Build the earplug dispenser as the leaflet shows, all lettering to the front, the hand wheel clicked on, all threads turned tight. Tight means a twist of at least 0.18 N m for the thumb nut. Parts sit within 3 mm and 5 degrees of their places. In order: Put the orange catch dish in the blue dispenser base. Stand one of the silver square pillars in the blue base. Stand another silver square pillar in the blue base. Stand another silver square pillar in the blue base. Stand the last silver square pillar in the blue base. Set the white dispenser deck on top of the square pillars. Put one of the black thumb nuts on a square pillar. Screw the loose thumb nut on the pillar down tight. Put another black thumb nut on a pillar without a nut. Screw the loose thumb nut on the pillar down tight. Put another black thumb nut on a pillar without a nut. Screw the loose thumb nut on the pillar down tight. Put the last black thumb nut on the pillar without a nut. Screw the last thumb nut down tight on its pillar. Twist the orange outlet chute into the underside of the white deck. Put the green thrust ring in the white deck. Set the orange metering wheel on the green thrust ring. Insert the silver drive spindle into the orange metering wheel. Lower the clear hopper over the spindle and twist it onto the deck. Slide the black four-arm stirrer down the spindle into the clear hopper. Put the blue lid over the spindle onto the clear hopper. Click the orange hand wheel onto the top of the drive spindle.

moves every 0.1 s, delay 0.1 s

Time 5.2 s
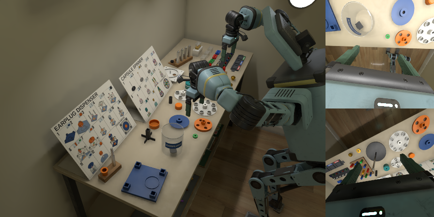C538 R592685599499600500440500420110e661645631 L539704504500600500561501579110e575652435

hold
R500496500e497506503 L500497500e502494500
R501488499e492511506 L500488500e505483501
R501480500e490509505 L500479500501500501500e507473501
R500476500501500501500e490503502 L501475500e507469502
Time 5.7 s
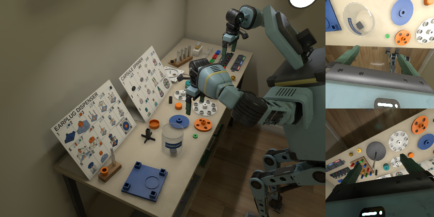C538 R592679598499600500441500420110e658647632 L539699504499600500561500579110e577645435

R500476500e491499499 L500476500e505469503
R500482500500500500500e493498498 L500482500e503471504
R499491500499500499500e494501499 L499490500499500499500e501479503
R499500501e495506500 L499499500e499491503
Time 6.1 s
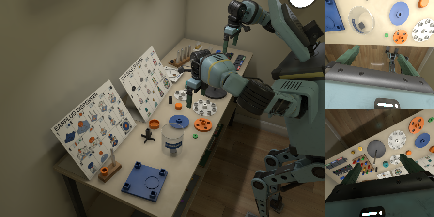C538 R592671598498600501440500420110e656647632 L539691504499600500561500579110e579635436

R499503501
hold
hold
hold
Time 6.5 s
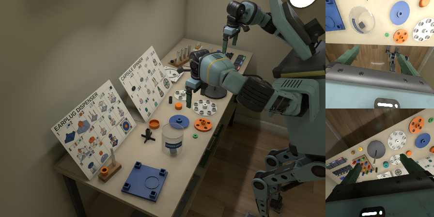C538 R592672599499600500440500420110e654649632 L539691504500600500561501579110e579633437

L506496504
L513492509
L523485516
L531481521
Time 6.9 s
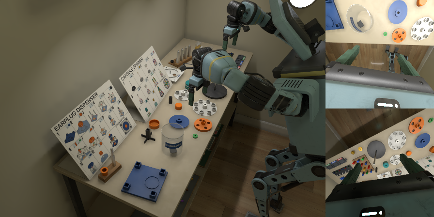C538 R592672599499600500440500420110e654649632 L544688507499600500561501579110e580630438

L534479523
L534479523
L531480521
L526483518
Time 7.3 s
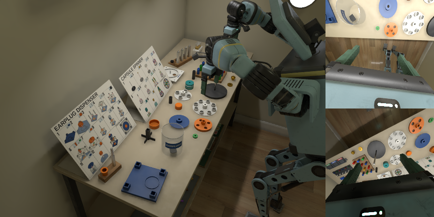C538 R592672599499600500440500420110e654648632 L557680516499600500561501579110e583624442

L520488513
L513492509501500499500
L506496504
hold
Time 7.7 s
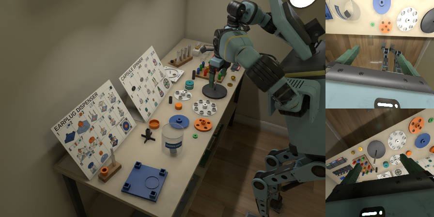C538 R592672599499600500440500420110e654648632 L565675521500600500561500579110e585618446

hold
hold
R505505505500500500497e508498507
R511512511e515497514
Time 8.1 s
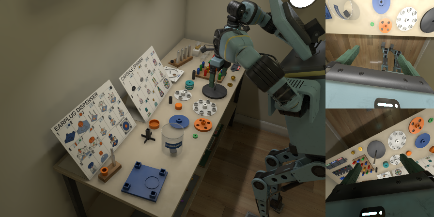C538 R592672599499600500440500420109e654648632 L565675521500600500561500579110e585618446

R517519520500500499493e526494521
R522524526500500499485e533494525
R526528529e533503527
R526529528499501500494e532513527
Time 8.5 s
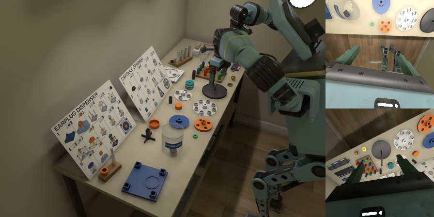C538 R601683609500600501440500420092e668647643 L565675521500600500561500579110e585618446

R524527526
R521522523
R515517517500500499500
R509511511
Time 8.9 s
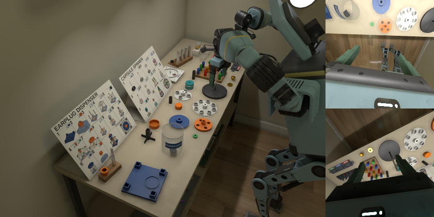C538 R610693619500600500440500420086e678654652 L565675521500600500561500579110e585619446

R505505505
R502501501500500500497
hold
hold
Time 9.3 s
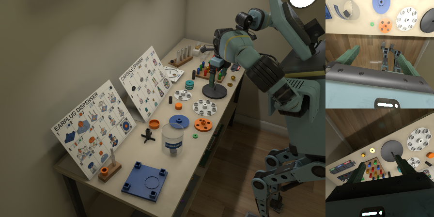C538 R611694621500600500440500420083e680654653 L565675521500600500561500579110e585619446

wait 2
B501501502
B504504509
R499500500 B509509518
B514515529
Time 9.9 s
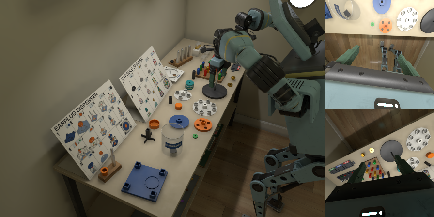C538 R610694620500600500441500420083e678654652 L564675520500600500560500580110e585619445

B518520538
B521524546
B525528554
B528531560
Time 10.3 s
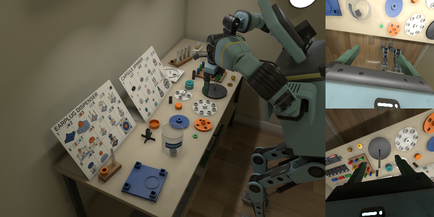C538 R589694609500600500450500414083e653654648 L554675505500600500551500586110e583619432

B530534566
B532537570
B533538573
B534539576
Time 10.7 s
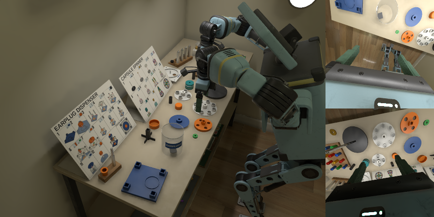C538 R550694579500600500470500405083e598654629 L539675470500600500531500595110e584619402

B534540576
B534540575
B533538573
B531536570
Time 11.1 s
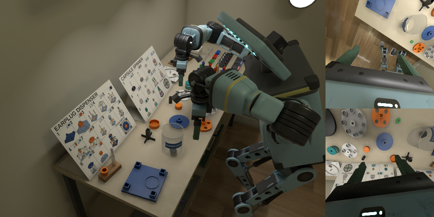C538 R521694545500600500490500401083e563654608 L533675436500600500511500599110e589619382

B529534566
B527531560
B524527553
B521523545
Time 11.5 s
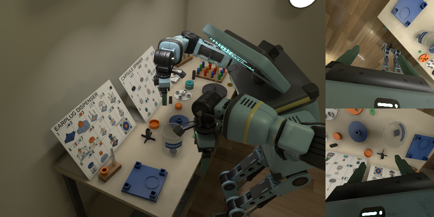C538 R499694502500600500512500401083e523654569 L534676398500600501489499599110e602619357

B517519536
B513514527
B509509518
B504504509
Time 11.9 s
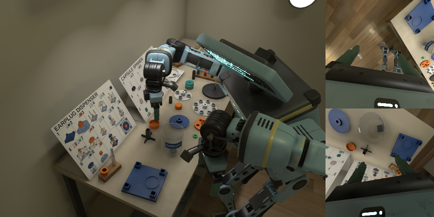C538 R492694482500600500521500402083e513654555 L537676382500600501480499598110e607619349

L500499502
hold
hold
hold
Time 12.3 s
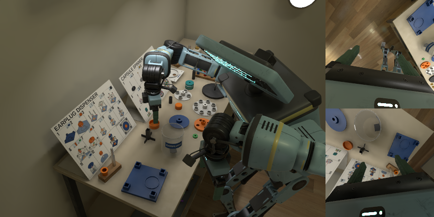C538 R491694480500600500523500403083e511654553 L538675380500600500478500598110e608619348

hold
hold
hold
R500505508
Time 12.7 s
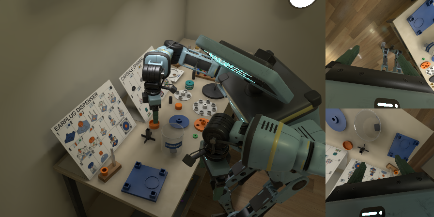C538 R491694479500600500523500403083e511654552 L537675380500600500478500598110e608619348

R499512518
R499519530
R499524538
R499527542
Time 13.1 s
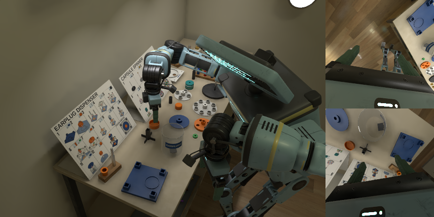C538 R491700489500600500523500403083e513660564 L537675380500600500478500598110e608619348

R499528543
R498528543e519515536
R498527543e521513534
R499527543e523514533
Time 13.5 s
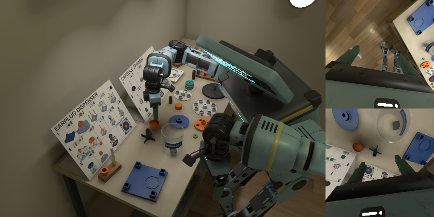C538 R490711505500600500523500403083e519665576 L537675380500600500478500598110e608619348

R499528543e523513529
R499528542e524512527
R499528541e524512524
R499532536e521512519
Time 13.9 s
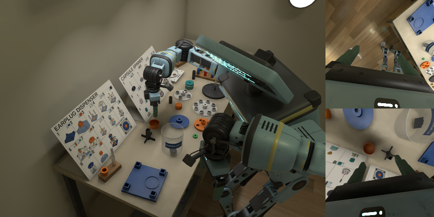C538 R489724526500600500523500403083e532672592 L537675380500600500478500598110e608618348

R499538528e516512514
R500542516e508512507
R500539505
R500529500
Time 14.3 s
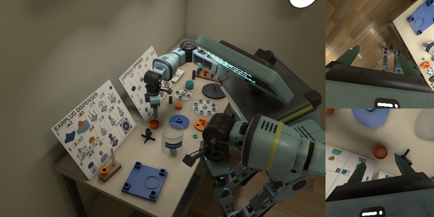C538 R489739535500600500523500403083e536676596 L537676380500600500478500598110e608619348

R500520499
R500510500
R500503500
hold
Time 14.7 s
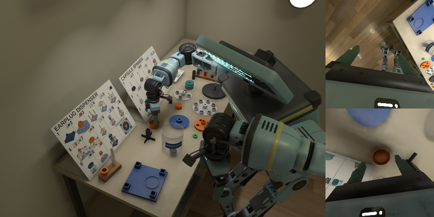C538 R489748536500600500523500403083e535679595 L537675380500600500478500598110e608619348

hold
hold
R500506498
R500513497
R500518498
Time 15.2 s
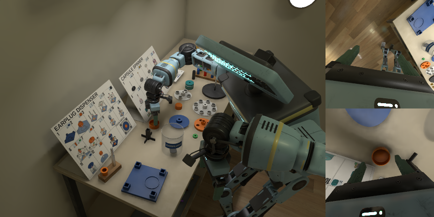C538 R489750535500600500523500403083e535680594 L537675380500600500478500598110e608619348

R500519499
R500516500
R500512500
R500506500
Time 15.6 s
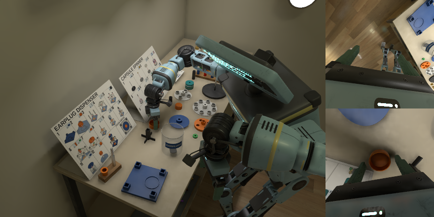C538 R488756534500600500522500403083e534682594 L537675380500600500478500598110e608619348

hold
hold
R500500500500500500466
hold
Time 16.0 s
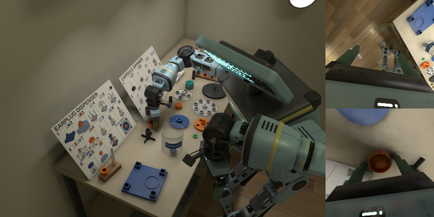C538 R488758535500600500522500403080e534683593 L537675380500600500478500598110e608619348

hold
hold
hold
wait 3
R500489500
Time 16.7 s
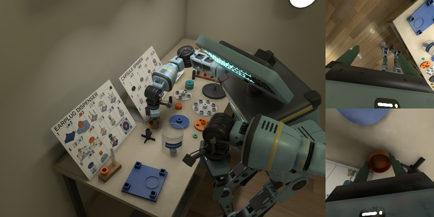C538 R488758535500600500522500403059e534683593 L537675380500600500478500598110e608619348

R500475499
R498460496
R497452491e496484497
R494451481501499500500e488482490
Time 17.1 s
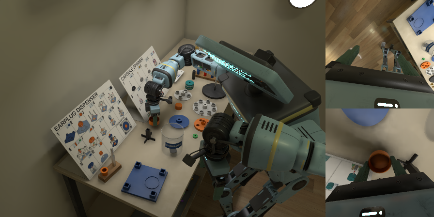C538 R488748534500600500523500403059e534680594 L537675380500600500478500598110e608619348

R492457471e480484482
R490475460500498500500
R489490450500498500500
R490498446500498500500
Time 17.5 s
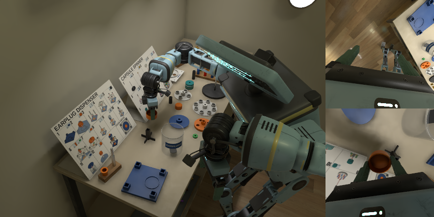C538 R485731522500600500524500403059e527674587 L537676380500600500478500598110e608619348

R493500445500498500500
R495500445500498500500e474498456
R496500445499498500500e477497454
R498500444499498501500e480498452
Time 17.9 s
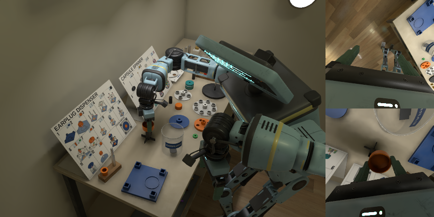C538 R482730495500600501527501404059e511673563 L537675380500600500478500598110e608619348

R501500444500498501500
R502500445500498500500
R504500445499498500500
R506500445499497500500
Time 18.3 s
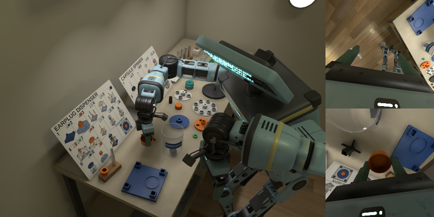C538 R483730471501600501530501405059e506673541 L537675380500600500478500598110e608619348

R507501446
R509507449500498501500
R510515453500498501500
R509527464
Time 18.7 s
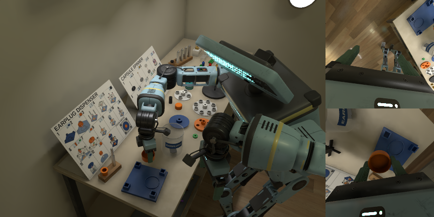C538 R487733448500600501534501406059e506676520 L537675380500600500478500598110e608619348

R506536476499499500500
R504532485
R502521491
R501509495
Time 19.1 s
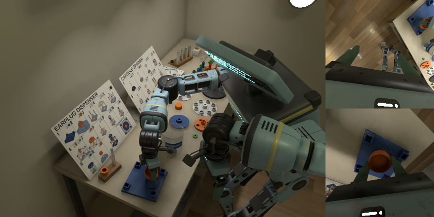C538 R489745438500600500535500406059e507683512 L537675380500600500478500598110e608619348

R501503499
hold
hold
R500506498
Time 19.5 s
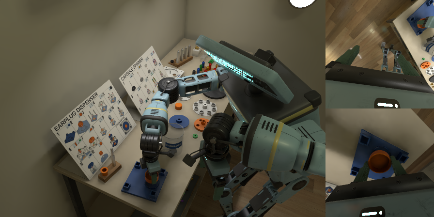C538 R489747438500600500535500406059e507683512 L537675380500600500478500598110e608619348

R501511497
R501513497
R500510499
R500506500
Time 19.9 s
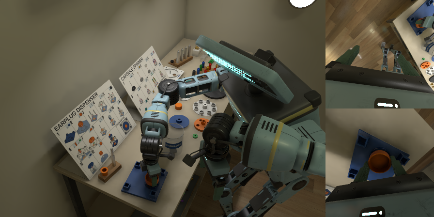C538 R490751437500600500535500406059e508686511 L537675380500600500478500598110e608619348

hold
hold
R500501500
R500503500
R500505500500500501500
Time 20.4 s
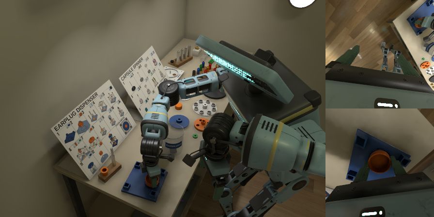C538 R490752437500600500535500406059e508686511 L537675380500600500478500598110e608619348

R500505500
R500505500
hold
R500500500
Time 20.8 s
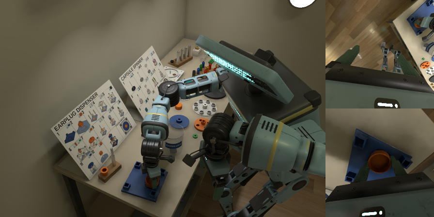C538 R490754437499600500535500406059e508687511 L537675380500600500478500598110e608619348

hold
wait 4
R500500500500500500513
hold
hold
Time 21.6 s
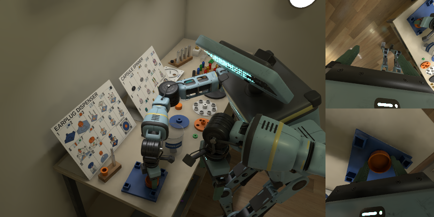C538 R490754437499600500535500406067e508687511 L537675380500600500478500598110e608619348

hold
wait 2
R500489500
R500475500
R499460500
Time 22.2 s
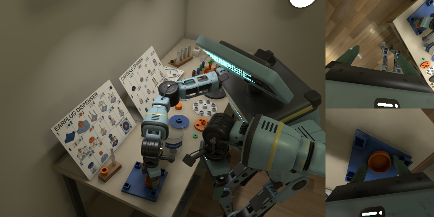C538 R490751437499600500535500406072e508684511 L537675380500600500478500598110e608619348

R500452503500501500493
R501453513500505500500
R503463526500510499489
R503475539500515499500
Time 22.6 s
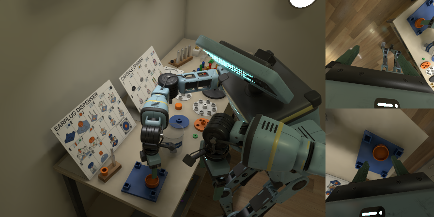C538 R490732440499600500530500405058e506675518 L537675380500600500478500598110e608619348

R504485547500518499489
R504489551500519499500
R505490551500519499493
R505492551501519500500
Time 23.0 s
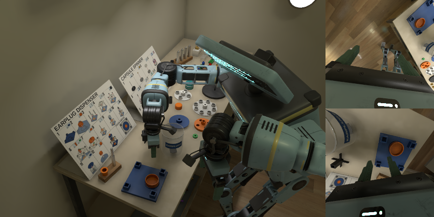C538 R491726458500600499508499400042e505672534 L537675380500600500478500598110e608619348

R505494551501520500500
R504496550500520499500e513497549
R504498550500519499500e516496547
R505500551501519499500
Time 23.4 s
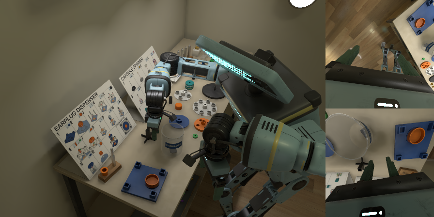C538 R493723483500600499475499403035e511671561 L537675380500600500478500598110e608619348

R505501551501519500500
R505502548500518500500
R504501543500516500500
R503500533501513499500
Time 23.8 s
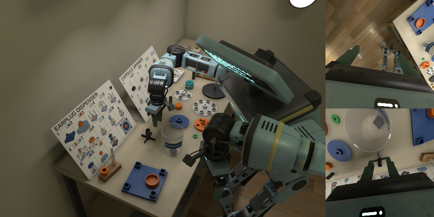C538 R495723504499600499449499414035e520672579 L537675380500600500478500598110e608618348

R501500521501508499500
R501500509500504500500
R500500503
hold
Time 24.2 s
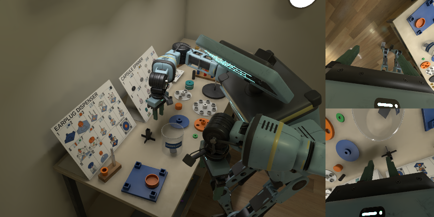C538 R496723512500600499440499420035e524672584 L537675380500600500478500598110e608618348

hold
hold
B498497500
B493492501
B488486501
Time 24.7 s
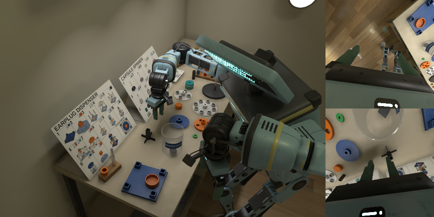C538 R495723512500600500440500420035e524672584 L537676380500600500478500598110e608618348

B484481501
B480476502
B476472503
B473469503
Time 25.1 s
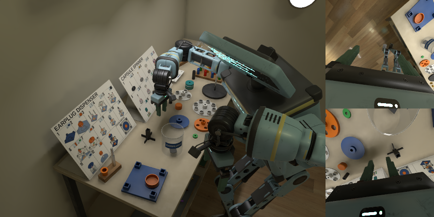C538 R501723522500600500441500419035e530672596 L543675391500600500477500597110e616618361

B471466502
B470464502
B470464503
B470464503
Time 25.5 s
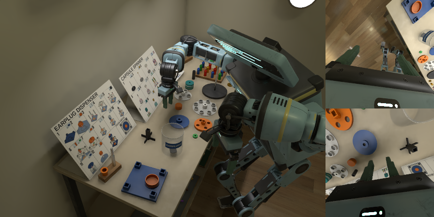C538 R509723539500600500441499419035e538672613 L553675408500600500477500597110e626618378

B471465503
B473468502
B476471502
B478474502
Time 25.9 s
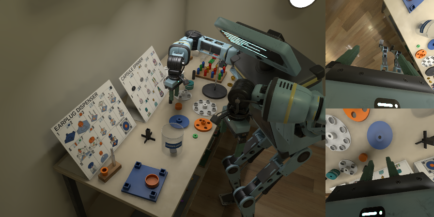C538 R517723553500600499442499419035e544672626 L561675423500600500476500597110e633618391

B482478502
B486484501
B491489501
B496495501
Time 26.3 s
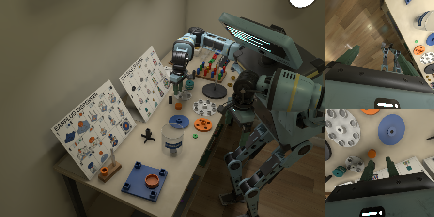C538 R522723564500600499442499418035e548672637 L567675434500600500476500597110e639618403

hold
hold
R500500499
hold
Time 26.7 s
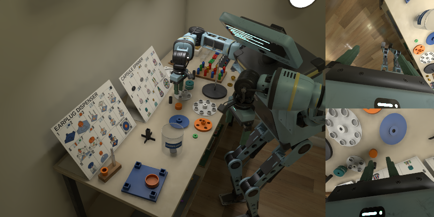C538 R522723565500600500443500418035e549672638 L568676434500600500475500597110e640618404

hold
hold
hold
R501500511500504500500
